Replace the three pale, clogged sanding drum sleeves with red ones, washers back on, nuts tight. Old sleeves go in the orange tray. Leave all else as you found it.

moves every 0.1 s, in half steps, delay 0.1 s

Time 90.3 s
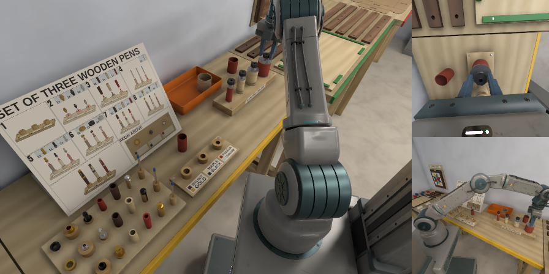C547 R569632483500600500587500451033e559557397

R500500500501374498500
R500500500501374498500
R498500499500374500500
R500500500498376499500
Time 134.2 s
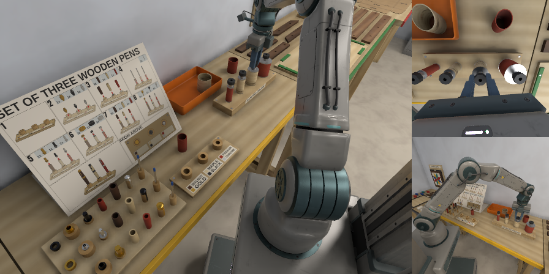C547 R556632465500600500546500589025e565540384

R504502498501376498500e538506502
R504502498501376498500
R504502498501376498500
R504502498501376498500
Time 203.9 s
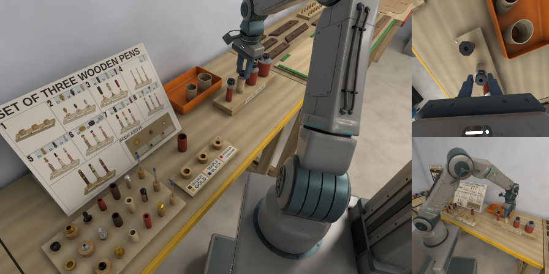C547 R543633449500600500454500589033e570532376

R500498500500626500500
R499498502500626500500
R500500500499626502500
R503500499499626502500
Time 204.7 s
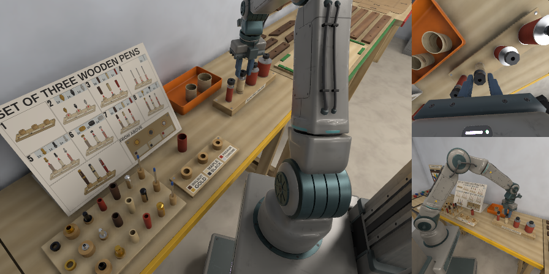C547 R544633449500600500597500525033e556530373

R500500500500626500500
R499498502502626501500
R500500500501626503500
R500500500499626502500
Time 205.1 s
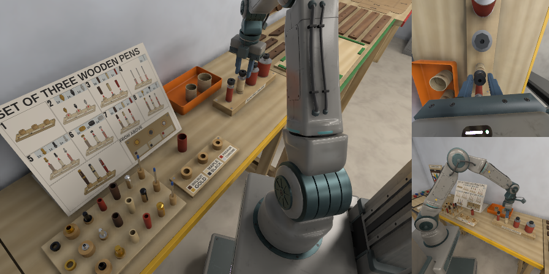C547 R543632449501600500580500440033e549530373

R500500500499624502500
R498500499500624500500
R499500497500626500500e469504498
R498500499500626500500
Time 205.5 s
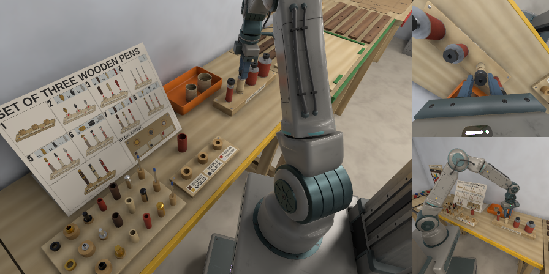C547 R544633449500600500503500400033e542532372

R499500502499626502500
R500500500499626502500
R500500500500618500500
R500500500500576500500
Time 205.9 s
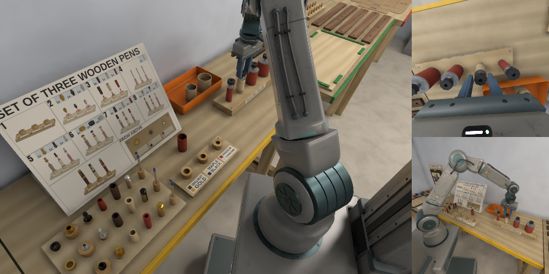C547 R543632450500600499424499436033e535533372

R500500500500530500467
hold
hold
hold
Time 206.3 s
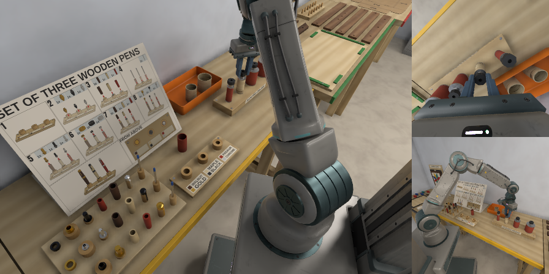C547 R543633449500600500406500465025e532535372

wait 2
R501500498500450500500
R501500498501400498500
R503500499501376498500
R503500499501374498500e544488501
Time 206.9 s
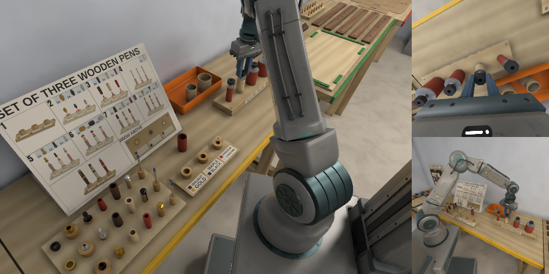C547 R543633449500600500423499436025e534534372

R503500499501372498500
R503500499501372498500
R503500499501374498500
R503500499501374498500
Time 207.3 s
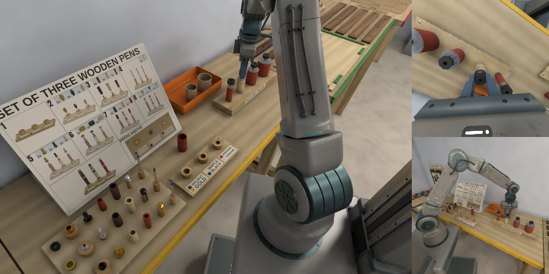C547 R543632449500600499502499400025e543532372

R503500499503374499500
R503500499503374499500
R503500499501374498500
R503500499501374498500
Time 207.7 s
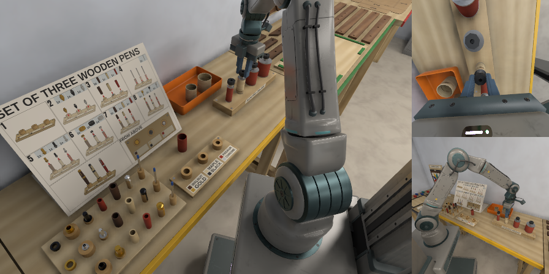C547 R543632449500600500579500439025e549531373

R503500499501374498500e540498503
R503500499501374498500
R503500499501374498500
R503500499501374498500
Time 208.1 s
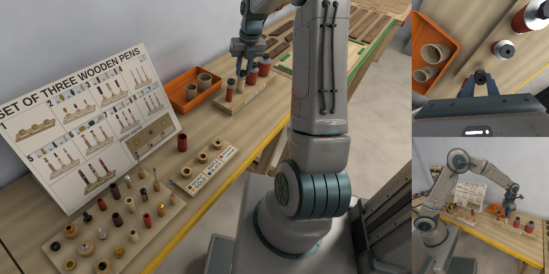C547 R543632449500600500597500524025e557530373

R503502499501374498500
R500502500501374498500
R500502500501374498500
R501502498501374498500
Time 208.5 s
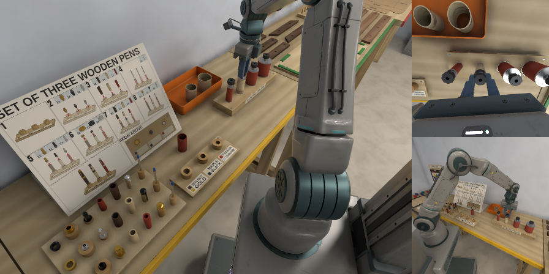C547 R543632449500600499542501591025e563531374

R501502498501374498500e541506506
R501502498501374498500
R501502498500372500500
R501502498500372500500
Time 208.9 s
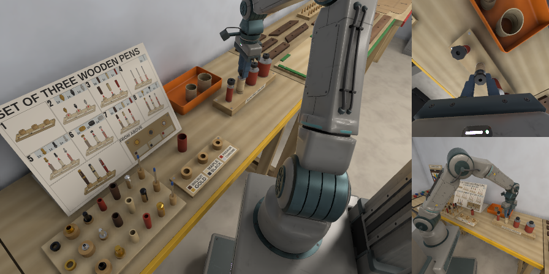C547 R543632450500600500455500589025e571532376

R501502498500374500500
R501502498500374500500
R502504497500374500500
R502504497500382500500
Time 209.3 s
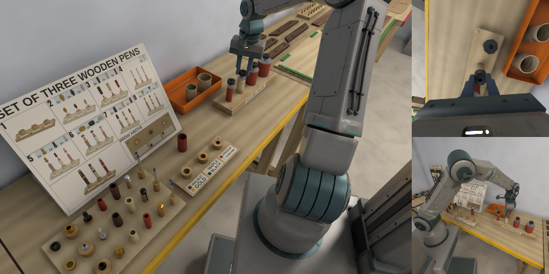C547 R543632450500600500402500520025e578535377

R504504498500424500500
R504504498500470500510
R504504498500496500508
R501502498
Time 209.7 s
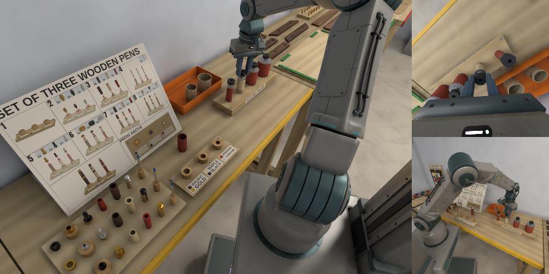C547 R543632450500600500407500464034e582537379

hold
R498500499500508500500
R498500499500550500500e489496498
R497500501500596500500
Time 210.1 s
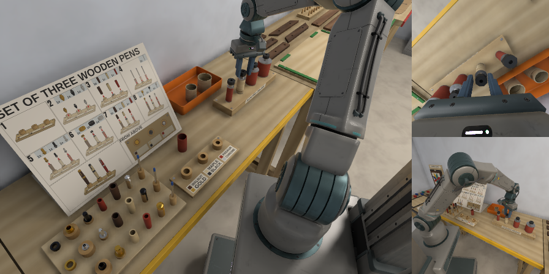C547 R544632449500600500406500466033e582537378

R497498501500620500500
R497498501500624500500
R500500500500626500500
R500500500500626500500
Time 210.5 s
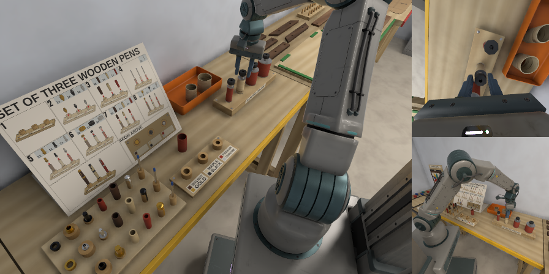C547 R543632449500600500409500540033e576534377

R500498500500626500500
R500498500500626500500
R500500500500626500500e471492494
R500500500500626500500
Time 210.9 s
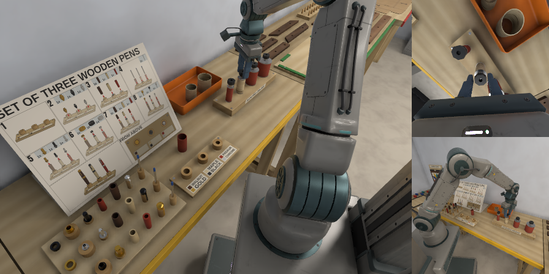C547 R543632449500600500475500597033e568532375

R502498501500626500500
R500498500500626500500
R500500500500626500500
R501500498500624500500
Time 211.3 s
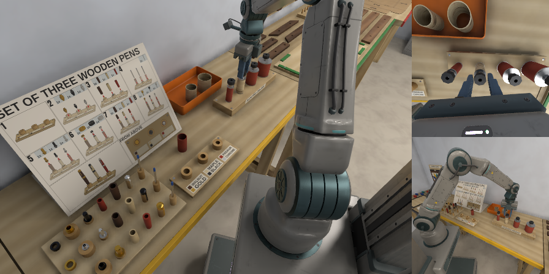C547 R543632449500600500560500580033e561530374

R500500500500624500500
R500500500500626500500
R500500500502626501500e474500496
R500500500502626501500
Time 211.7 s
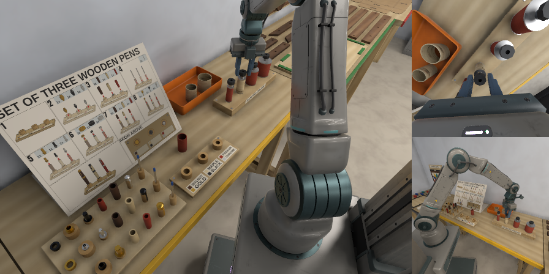C547 R543632449500600500600500503033e554530373

R500498500499626502500
R500498500499626502500
R500500500500626500500
R501500498500626500500
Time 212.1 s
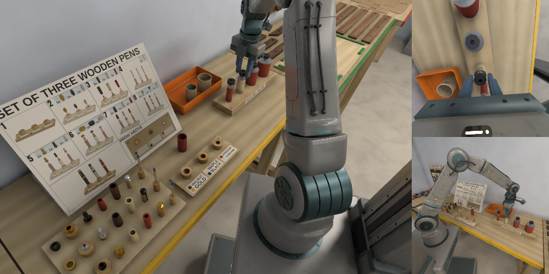C547 R543632450500600500564500423033e548530372

R498500499500624500500
R497500501501624503500
R498500499501626503500
R500500500500626500500e471508499
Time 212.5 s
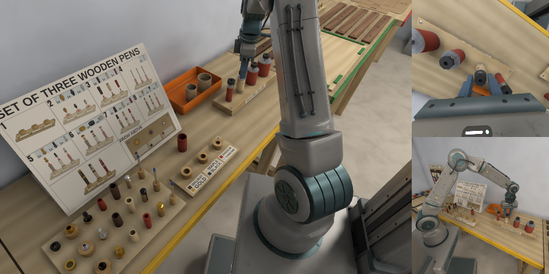C547 R543632449500600500481500402033e540532372

R500500500500624500500
R500500500500616500500
R500500500499576502500
R500500500500530500467
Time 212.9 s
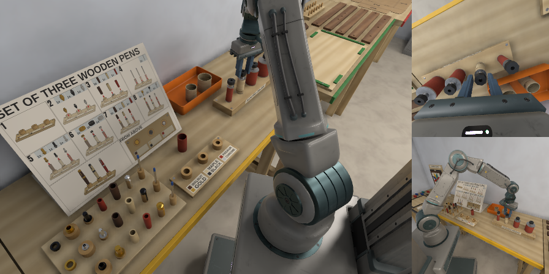C547 R543632449500600500412500452033e534534371

R502500501500506500500
hold
hold
hold
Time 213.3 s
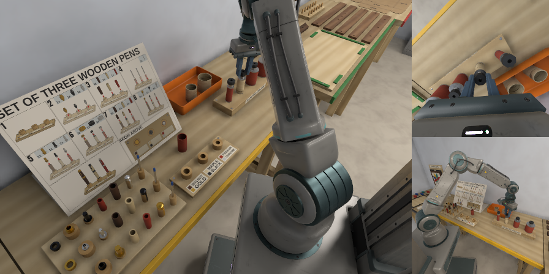C547 R543632449500600500406500465025e532534371

hold
R503500499500450500500
R503500499501400498500
R503500499501376498500
R503500499501374498500
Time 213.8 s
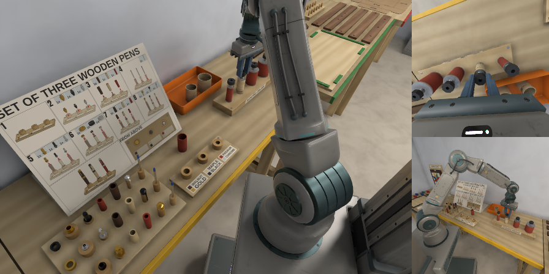C547 R543632449500600500431500428025e535533372

R503500499501374498500
R503500499501374498500
R503500499501374498500
R503500499501374498500
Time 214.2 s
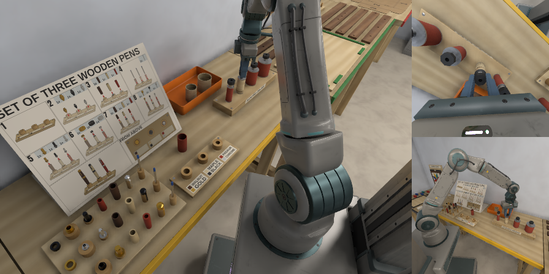C547 R543632449500600499513499401025e542531372

R503500499501374498500e538494502
R503500499501374498500
R503500499501374498500
R503500499503374499500
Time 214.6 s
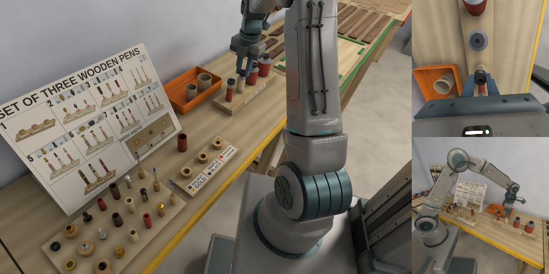C547 R543632449500600499586500449025e550530373

R503500499503374499500
R503500499501374498500
R503500499501374498500e537500504
R503500499501374498500
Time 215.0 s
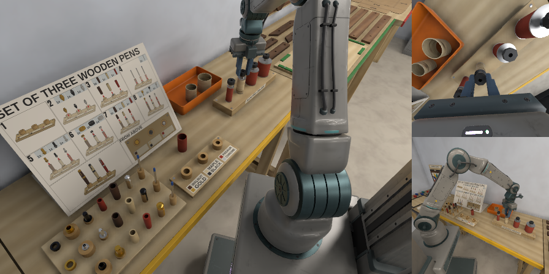C547 R543632449500600499594500535025e556530373

R503500499501374498500
R503502499501374498500
R503502499501374498500
R503502499503374499500
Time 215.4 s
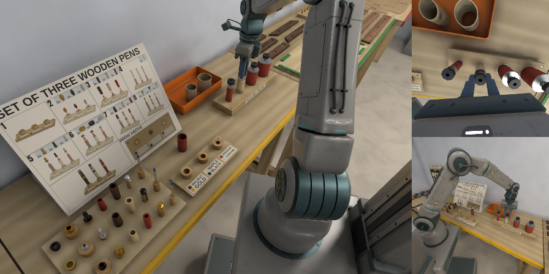C547 R543632449500600499531501595025e563531375

R501502498503374499500
R501502498501374498500e541510506
R503502499500374500500
R501502498500374500500
